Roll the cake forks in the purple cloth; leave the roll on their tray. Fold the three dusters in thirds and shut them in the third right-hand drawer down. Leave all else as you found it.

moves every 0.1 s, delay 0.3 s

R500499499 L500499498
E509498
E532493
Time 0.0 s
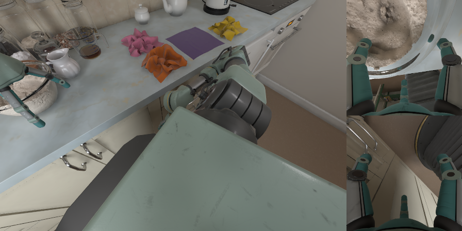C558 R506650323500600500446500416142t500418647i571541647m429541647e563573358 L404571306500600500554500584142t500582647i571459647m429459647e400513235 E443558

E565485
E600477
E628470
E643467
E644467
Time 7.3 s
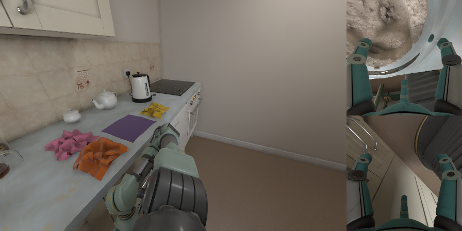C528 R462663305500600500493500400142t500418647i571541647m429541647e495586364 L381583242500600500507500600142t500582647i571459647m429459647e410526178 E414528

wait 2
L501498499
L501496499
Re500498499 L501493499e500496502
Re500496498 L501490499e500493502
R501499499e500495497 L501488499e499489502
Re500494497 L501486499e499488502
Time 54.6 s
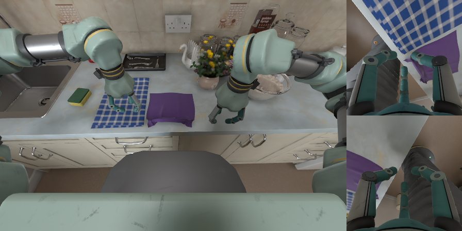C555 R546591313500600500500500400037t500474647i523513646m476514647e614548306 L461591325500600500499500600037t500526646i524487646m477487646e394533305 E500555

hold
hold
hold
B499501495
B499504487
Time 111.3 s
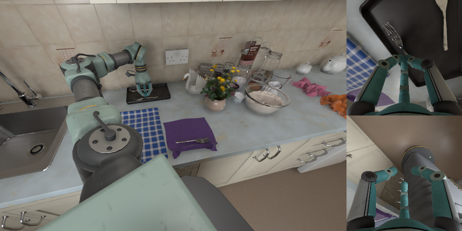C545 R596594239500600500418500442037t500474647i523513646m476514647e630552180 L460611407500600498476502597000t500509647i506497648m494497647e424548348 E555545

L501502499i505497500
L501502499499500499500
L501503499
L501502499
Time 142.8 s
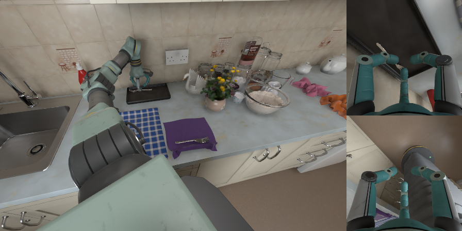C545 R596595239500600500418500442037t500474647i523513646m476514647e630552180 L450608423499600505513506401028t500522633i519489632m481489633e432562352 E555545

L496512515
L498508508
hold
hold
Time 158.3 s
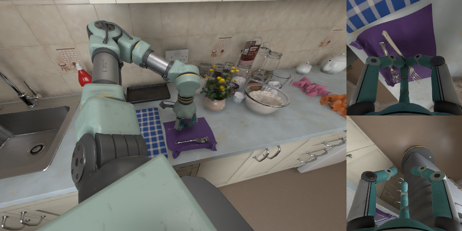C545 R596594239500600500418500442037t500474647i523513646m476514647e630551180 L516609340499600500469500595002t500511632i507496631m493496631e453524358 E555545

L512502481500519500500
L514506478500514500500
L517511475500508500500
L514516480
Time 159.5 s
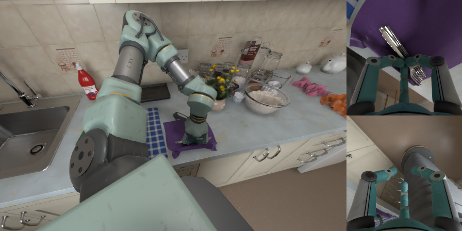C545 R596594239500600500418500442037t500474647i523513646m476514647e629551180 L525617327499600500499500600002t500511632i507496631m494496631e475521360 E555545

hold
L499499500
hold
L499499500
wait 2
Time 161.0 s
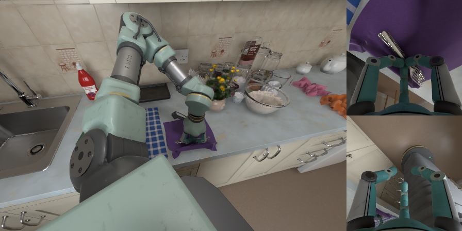C545 R596594239500600500418500442037t500474647i523513646m476514647e629551180 L523618329500600500499500600002t500511633i507495631m494496631e473522360 E555545

Lt500502499i503499500m497498501
Lt500508500i509496501m491495501
Lt500509500i511495501m489494502
hold
hold
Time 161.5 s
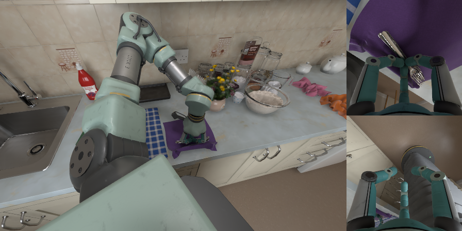C545 R596594239500600500418500442037t500474647i523513646m476514647e629551180 L523618329500600500499500600007t500513632i510494631m491494631e473522360 E555545

hold
hold
hold
hold
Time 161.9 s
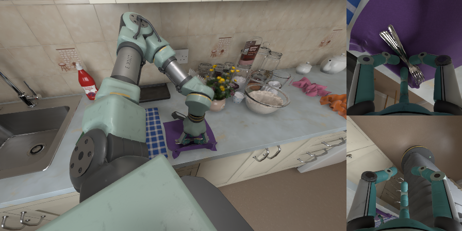C545 R596594239500600500418500442037t500474647i523513646m476514647e629551180 L523618329499600500499500600024t500520632i518490632m483490633e473522360 E555545

hold
hold
hold
hold
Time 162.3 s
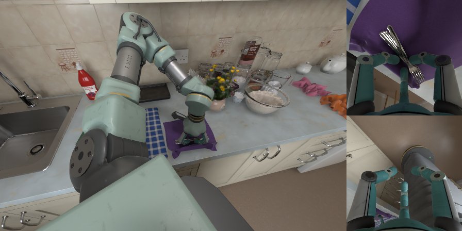C545 R596594239500600500418500442037t500474647i523513646m476514647e629551180 L523618329499600500499500600025t500520632i518490632m483490633e473522360 E555545

Le499506502
Le496514504
Le492522506
L500499499e491525506
Le490526506
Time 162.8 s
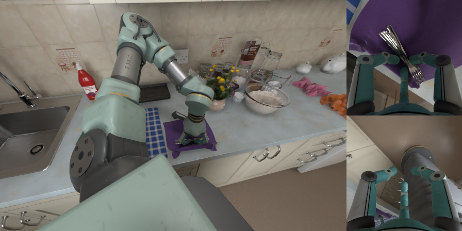C545 R596595239500600500418500442037t500474647i523513646m476514647e629551180 L523618329499600500499500600025t500520632i518490632m483490633e472523361 E555545

Le494523504
hold
hold
hold
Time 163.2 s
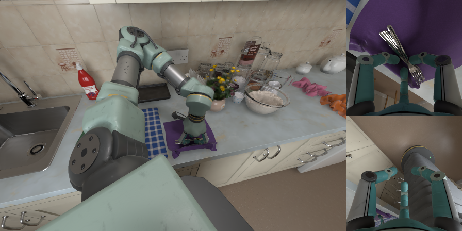C545 R596594239500600500418500442037t500474647i523513646m476514647e629551180 L524618328499600500499500600025t500520632i518490632m483490633e468532362 E555545

L499498499
L499496499
L499492499e500493499
L499487498e502486497
L499483498e501480496
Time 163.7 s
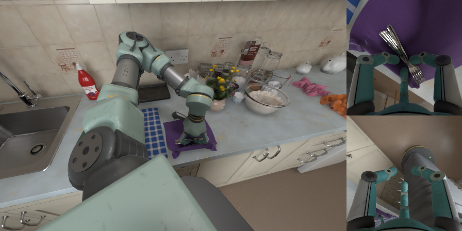C545 R596595239500600500418500442037t500474647i523513646m476514647e629551180 L523617329499600500499500600025t500520632i518490632m483490633e468533363 E555545

L500481498e502476495
L500481499e501476494
L500484499e503479494
L499487499e501484495
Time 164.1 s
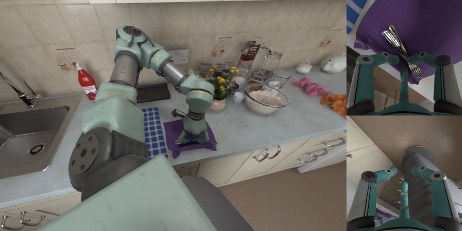C545 R596594239500600500418500442037t500474647i523513646m476514647e629551180 L523613328500600500499500600025t500520632i518490632m483490633e467528361 E555545

hold
hold
hold
hold
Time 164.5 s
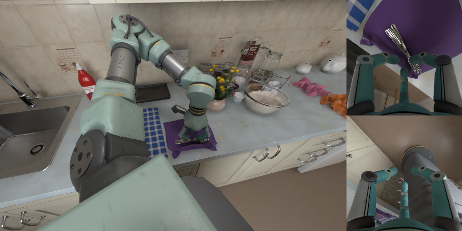C545 R596594239500600500418500442037t500474647i523513646m476514647e629551180 L523608328500600500499500600025t500520632i518490632m483490633e467521360 E555545

B500500502
B501498508
B503496517
B504493526
B506491535
B507488544
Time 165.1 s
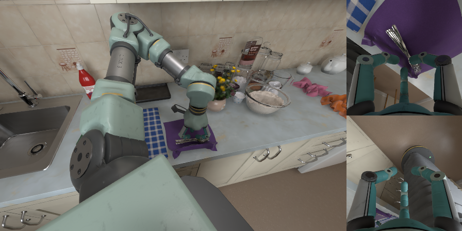C545 R596594239500600500418500442037t500474647i523513646m476514647e630551181 L524608328500600500499500600025t500520632i518490632m483490633e467521359 E555545

L500498498 B509486553
B510485560
B511484567
B512482572
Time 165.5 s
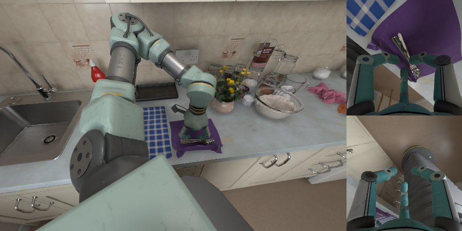C545 R596594239500600500418500442037t500474647i523513646m476514647e630551180 L524608328499600500499500600025t500520632i518490632m483490633e467521360 E555545

B513480578
B514479582
B514479586
B515479587
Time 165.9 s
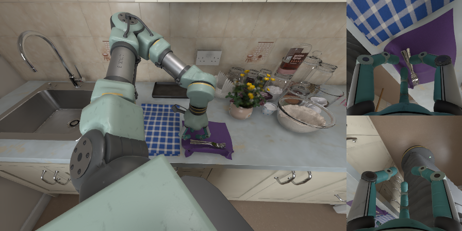C545 R596594239500600500418500442037t500474647i523513646m476514647e632551183 L524608328500600500499500600025t500520632i518490632m483490633e465521358 E555545

B515478589
B515478589
B515478589
B515479587
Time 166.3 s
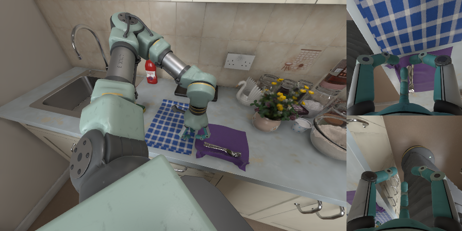C545 R596594240500600500418500442037t500474647i523513646m476514647e632551184 L524608328500600500499500600025t500520632i518490632m483490633e464521358 E555545

B514479584
B514480580
B513481575
B512483570
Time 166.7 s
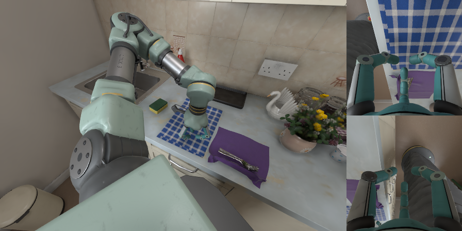C545 R596594239500600500418500442037t500474647i523513646m476514647e629551180 L523608328499600500499500600025t500520632i518490632m483490633e467521360 E555545

B510485563
B509486556
B508488548
B506490540
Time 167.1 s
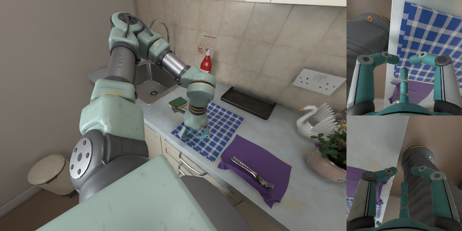C545 R596594239500600500418500442037t500474647i523513646m476514647e629551180 L523608328499600500499500600025t500520632i518490632m483490633e467521360 E555545

B505492531
B503494522
B502496513
hold
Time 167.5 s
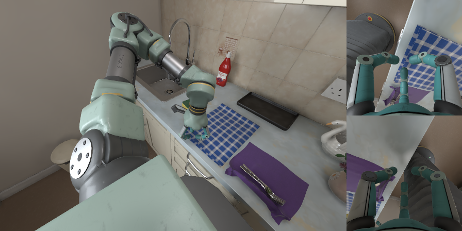C545 R596594239500600500418500442037t500474647i523513646m476514647e630551181 L523608328499600500499500600025t500520632i518490632m483490633e466521359 E555545

hold
hold
R499497499 L499497499
R500492499e500494501 L500492499e502493500
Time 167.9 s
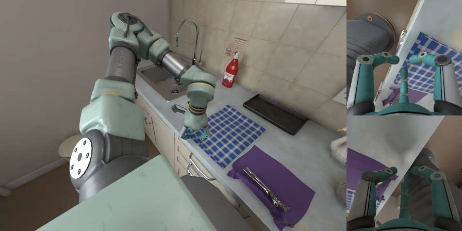C545 R596594239500600500418500442037t500474647i523513646m476514647e629551180 L523608328499600500499500600025t500520632i518490632m483490633e467521360 E555545

R500483499e500486501 L500483499e502485500
R500474499e500476501 L500473499e501476500
R499468499e500471501 L499468499e500471500
R499469499e500471501 L499469499e501471500
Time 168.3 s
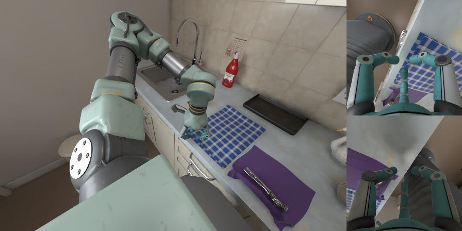C545 R596594239500600500418500442037t500474647i523513646m476514647e629550180 L523607328499600500499500600025t500520632i518490632m483490633e467520359 E555545

R499471499e500473501 L499471499e502472500
R499473499e500475501 L499473499e503474500
R499473499e500475501 L500473499e502474500
R499475499e500478501 L500475499e502476500
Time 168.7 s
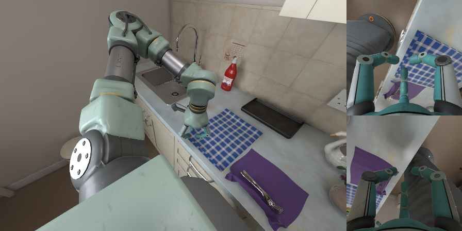C545 R596593239500600500418500442037t500474647i523513646m476514647e630550180 L523606328500600500499500600025t500520632i518490632m483490633e467520359 E555545

R499479499e500481500 L500479499e503478501
R499486499e500488500 L499486499e505483502
hold
hold
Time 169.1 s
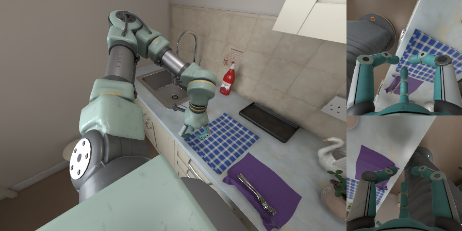C545 R596592239500600500418500442037t500474647i523513646m476514647e629549180 L524606328499600500499500600025t500520632i518490632m483490633e467520359 E555545

hold
R500499498
hold
hold
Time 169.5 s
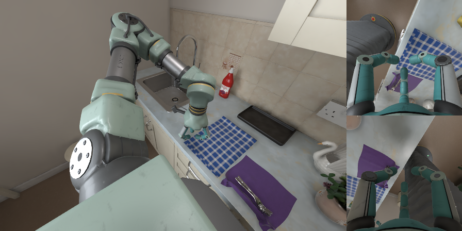C545 R596595239500600500418500442037t500474647i523513646m476514647e629552180 L523609328499600500499500600025t500520632i518490632m483490633e467521360 E555545

R499498499 E491503
E468509
E434518
E399528
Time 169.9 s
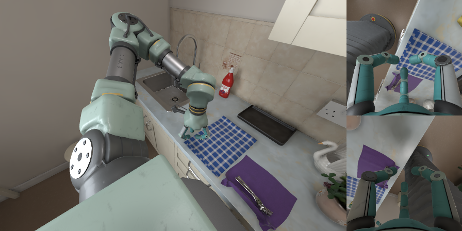C545 R596594240500600500419500442037t500474647i523513646m476514647e630551180 L523608328499600500499500600025t500520632i518490632m483490633e467521359 E555545

E371535
E358539
E359538
L500498498 E377534
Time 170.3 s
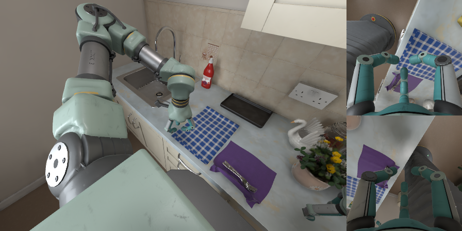C550 R587592270500600500442500419037t500474647i523513646m476514647e638549225 L489606331499600500466500594025t500520632i518490632m483490633e426519342 E536550

E407526
hold
hold
hold
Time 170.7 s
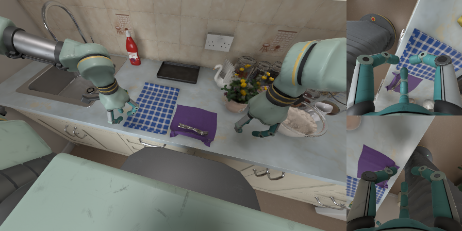C558 R554589309500600500491500400037t500474647i523513646m476514647e621546296 L439603312500600500423500564025t500520632i518490632m483490633e379516290 E505559

hold
hold
hold
hold
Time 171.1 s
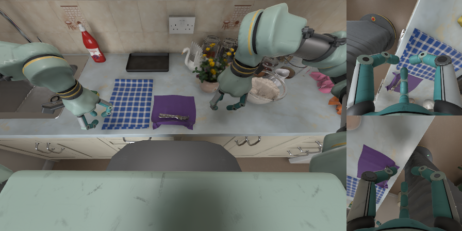C560 R546589314500600500500500400037t500474647i523513646m476514647e614546307 L432603306500600500418500557025t500520632i518490632m483490633e374516278 E500560

Lt500501501i501499501m499499501
Lt500510508i509495508m491495508
Lt500528515i526484516m473485515
Lt500546514i543475514m456475513
Lt500547506i542476506m458476506
Lt500534499i529483499m471483499
Li513492497
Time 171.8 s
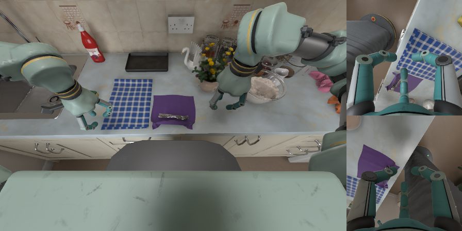C560 R546589314500600500500500400037t500474647i523513646m476514647e614546307 L432603306500600500418500557081t500548648i542476648m458476648e374516278 E500560

Lm495497498
hold
hold
L499498499
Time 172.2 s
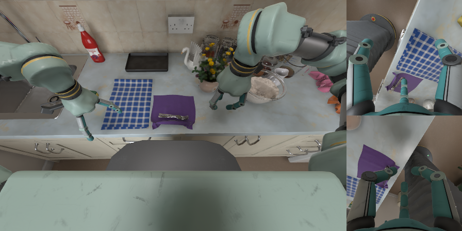C560 R546589314500600500500500400037t500474647i523513646m476514647e614546307 L432603306500600500418500557142t500581647i570459647m430459647e374516278 E500560

L497498499500499500500
L494498499501498500500
L491497499501498501500
L488496498501497501500e496498490
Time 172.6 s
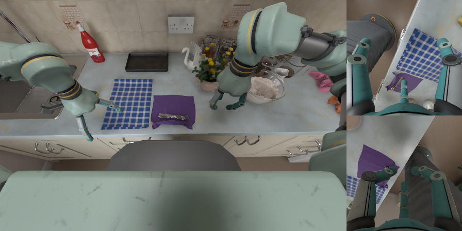C560 R546589314500600500500500400037t500474647i523513646m476514647e614546307 L432602306500600500418500557142t500582647i571459647m429459646e374516278 E500560

L485496498501497501500e496497488
L483496497502495501500e493498484
L481496497502495501500e491501481
L479496496502494501500e490502479
